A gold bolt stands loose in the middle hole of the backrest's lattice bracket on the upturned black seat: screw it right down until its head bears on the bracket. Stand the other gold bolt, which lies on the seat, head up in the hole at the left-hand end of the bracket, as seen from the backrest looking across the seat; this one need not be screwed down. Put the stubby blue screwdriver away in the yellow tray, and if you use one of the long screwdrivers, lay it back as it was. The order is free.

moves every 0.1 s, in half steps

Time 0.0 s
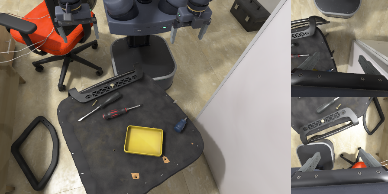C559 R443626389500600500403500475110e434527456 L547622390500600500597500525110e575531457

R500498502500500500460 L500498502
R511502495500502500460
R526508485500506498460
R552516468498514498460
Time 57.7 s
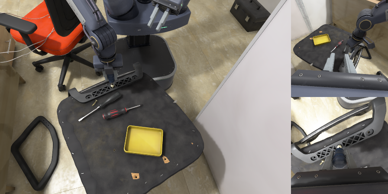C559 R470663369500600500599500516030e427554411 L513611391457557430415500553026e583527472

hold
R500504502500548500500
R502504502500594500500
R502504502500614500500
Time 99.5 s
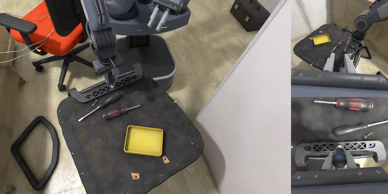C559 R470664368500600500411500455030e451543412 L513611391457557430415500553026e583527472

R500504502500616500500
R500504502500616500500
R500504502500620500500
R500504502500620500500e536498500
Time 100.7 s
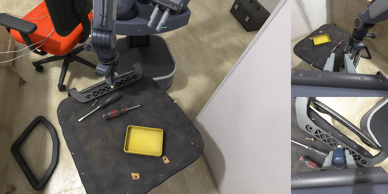C559 R470664369500600500545500589030e478542414 L513611391457557430415500553026e583527473

R502504502500618500500
R502504502500618500500
R500502502500610500500
R500496502500570500500
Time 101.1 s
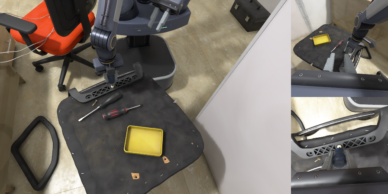C559 R470665369500600500596500527030e488545415 L513611391457557431415500553026e583528473

R500490502500520500500
R500490502498460500500
R500494500498412500500
R498498500500390500500
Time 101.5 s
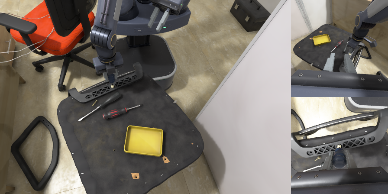C559 R470663369500600500588500547030e486543415 L513611391457557431415500553026e583527473

R498498500500388500500
R500498500500386500500
R500498500500384500500
R500498500500386500500
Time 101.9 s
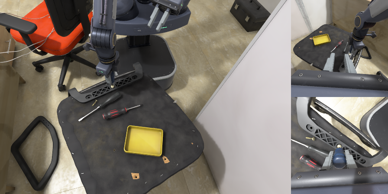C559 R470663369500600500524500597030e475541415 L513611391457557431415500553026e583527473

R500498500500388500500
R500498500500386500500
R500498500500386500500
R500498502500386500500
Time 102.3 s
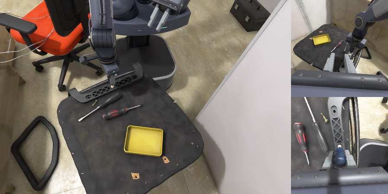C559 R470663368500600500444500583030e466541414 L513611391457557431415500553026e583527473

R502498502500386500500
R502498502500384500500
R502498500500384500500
R500498500500386500500
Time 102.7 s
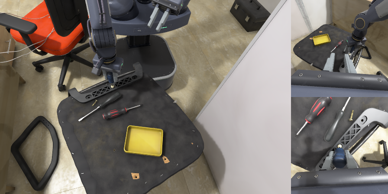C559 R470663368500600500401500514030e457541413 L513611391457557431415500553026e583527473

R500498502500388500500
R502500502500386500500
R502500502500384500500
R500498502500388500500
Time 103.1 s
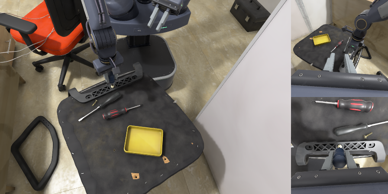C559 R470664368500600500423500437030e450543412 L513611391457557431415500553026e583527473

R500498502500384500500
R502498502500388500500
R502498502500386500500
R500498502500386500500
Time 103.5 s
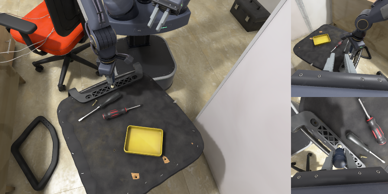C559 R470663369500600500495500400030e442545412 L513611391457557431415500553026e583527473

R500498502500384500500
R500498502500388500500
R500498502500386500500
R500500502498386500500
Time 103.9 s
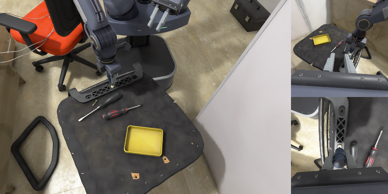C559 R470663369500600500571500430030e436548411 L513611391457557431415500553026e583527473

R500500502498384500500
R500498502500386500500
R500500502500392500500
R500506502500432500500
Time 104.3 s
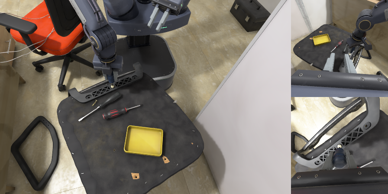C559 R470663369500600500600500504030e430552411 L513611391457557431415500553026e583527473

R500510502500474500500e489516491
R500508502500496500500
hold
hold
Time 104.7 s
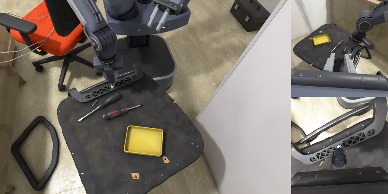C559 R470664369500600500599500516030e429554410 L513611391457557430415500553026e583527472

R500504502500548500500
R500504502500594500500
R502504500500614500500
R502504500500616500500
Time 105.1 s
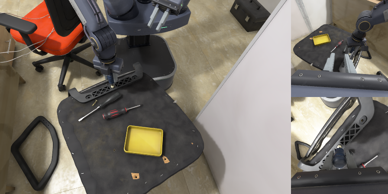C559 R470665369500600500594500465030e432551410 L513611391457557430415500553026e583527472

R500504502500618500500
R500504502500616500500
R500504502500616500500
R500504502500618500500
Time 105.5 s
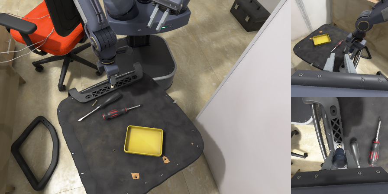C559 R470665368500600499536499407030e439548411 L513611391457557430415500553026e583527472

R500504502500618500500
R500504502502618500500
R500504502502618500500
R500504502500616500500
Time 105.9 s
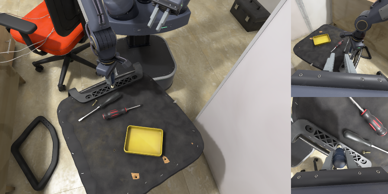C559 R470665368500600500454500411030e446545411 L513611391457557430415500553026e583527472

R500504502500616500500
R500504502500618500500
R500504502500616500500
R500504502500618498500
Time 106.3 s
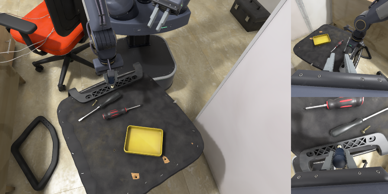C559 R470665368499600500403499474030e454543412 L513611391457557430415500553026e583527472

R500504502500616498500
R502504502500618500500
R502504502500618500500
R502504502498620500500
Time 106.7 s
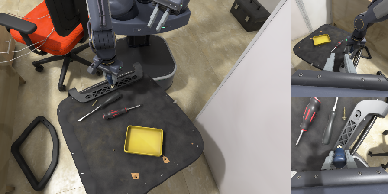C559 R470665368500600500416499554030e462542412 L513611391457557430415500553026e583527472

R500504502498618500500
R500504502500614500500
R500504502500618498500
R502504502498618500500
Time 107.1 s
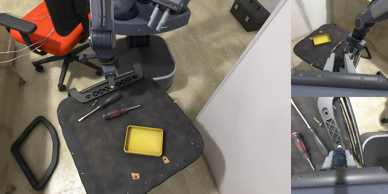C559 R470665368500600500483500599030e471542413 L513611391457557430415500553026e583527472

R502504504498620500500
R502504502500618500500
R502504502500616500500
R502504502500618500500e548516500
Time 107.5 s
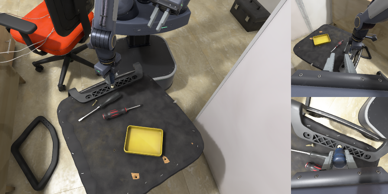C559 R470665369500600500563500577030e482543414 L513611391457557430415500553026e583527472

R502504502500616500500
R500504502500610500500
R500498502500568500500
R500492502500520500500
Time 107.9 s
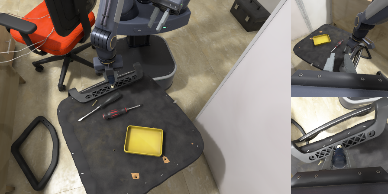C559 R470665369500600500598500519030e490546415 L513611391457557431415500553026e583527473

R500490502500460500500
R500492500500412500500
R498498500500392500500
R498498500498386500500
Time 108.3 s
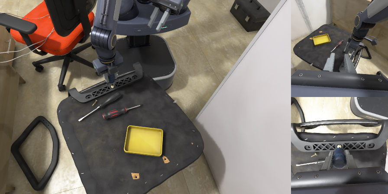C559 R470664369500600500577500564030e484543415 L513611391457557431415500553026e583527473

R500498500498386500500
R500498500500386500500
R500498500500386500500
R500498500500384500500
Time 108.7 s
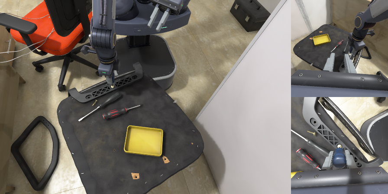C559 R470664369500600500504500600030e473541414 L513611391457557431415500553026e583527473

R500498500500386500500
R500498500500388500500
R500498500500384500500
R502498502500384500500
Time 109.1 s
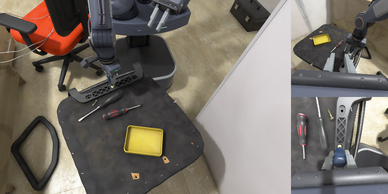C559 R470664368500600500429500570030e464541413 L513611391457557431415500553026e583527473

R502498502500386500500
R500498502500388500500
R500498500500388500500
R502498500500388500500
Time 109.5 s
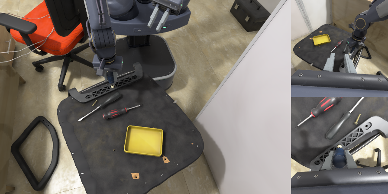C559 R470664368500600500400500494030e455542413 L513611391457557431415500553026e583527473

R502500502500384500500
R502500502500384500500
R500498502500388500500
R500498502500386500500
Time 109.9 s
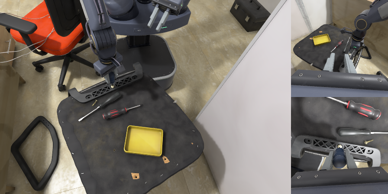C559 R470664368500600500438500421030e448544412 L513611391457557431415500553026e583527473

R500498502498388500500
R502498504498384500500
R502498502500384500500
R500498502500384500500
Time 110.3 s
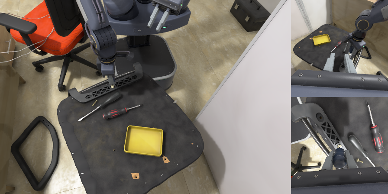C559 R470664369500600500506500400030e441546412 L513611391457557431415500553026e583527473

R500498502500386500500
R500498502500386500500
R500500502500388500500
R500500502498386500500
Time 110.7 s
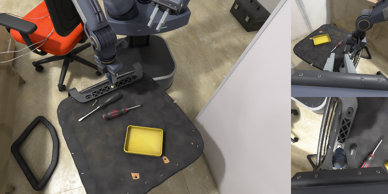C559 R470664369500600500584500446030e434549411 L513611391457557431415500553026e583527473

R500498502498384500500
R500498502500394500500
R500506502500430500500
R500512502
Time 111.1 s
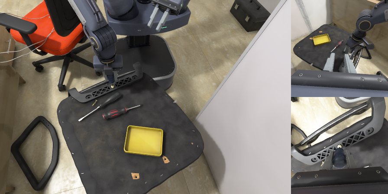C559 R470664369500600500599500514030e430553411 L513611391457557431415500553026e583527473

R500508502500496500500
hold
hold
R500504502500548500500
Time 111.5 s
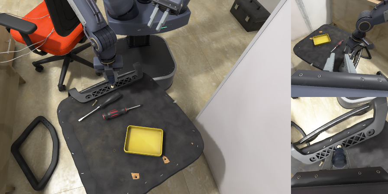C559 R470665369500600500599500516030e430553410 L513611391457557431415500553026e583527472

R500504502500594500500
R502504502500616500500
R502504502500616500500
R502504502500616500500
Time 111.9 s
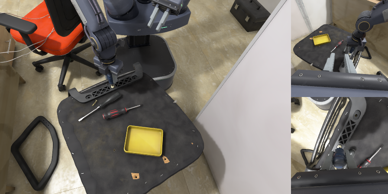C559 R470665369500600499583500445030e435550411 L513611391457557430415500553026e583527472

R500504502500616500500
R500504502502616500500
R500504502502616500500
R502504502500616500500
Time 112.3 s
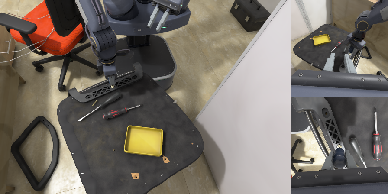C559 R470665368500600500516500401030e441547411 L513611391457557430415500553026e583527472

R502504502500618500500
R500504502500620500500
R500504502500618498500
R500504502500618498500
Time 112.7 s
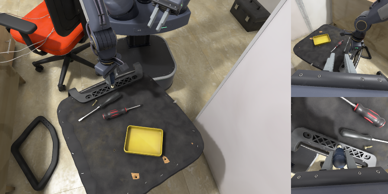C559 R470665368500600500437500422030e449544411 L513611391457557430415500553026e583527472

R502504502500618500500
R502504502500618500500
R500504502500614498500e531498498
R500504502500616498500
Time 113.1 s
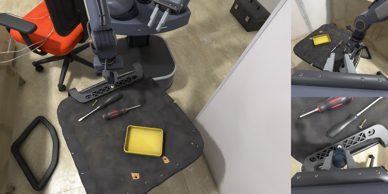C559 R470665368500600500400500494030e456542412 L513611391457557430415500553026e583527472

R500504502500618500500
R502504502500616500500
R500504502500618500500
R500504502500618500500
